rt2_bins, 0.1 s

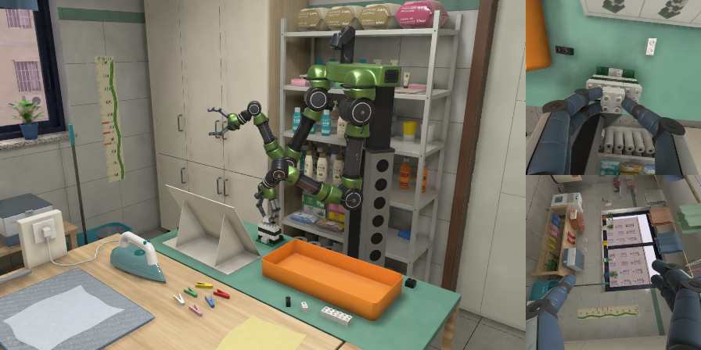R 608 -355 464, 97 -25 0, 0 0 100, 106, tips 0 -63 146, 12 61 147, -12 61 147. L 440 150 123, -2 4 -100, 57 -82 -4, 25, tips 0 20 144, 12 -22 147, -12 -22 146. Base. Camera 895 1832 840, -24 -93 -29, -97 25 0

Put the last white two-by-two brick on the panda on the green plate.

0 128 128 128 128 128 128 40 128 128 128 128 128 128 128 128 128 128 127 126 128 128 128 235 128 128 128 128 128 128 128 128 128 128 128 128
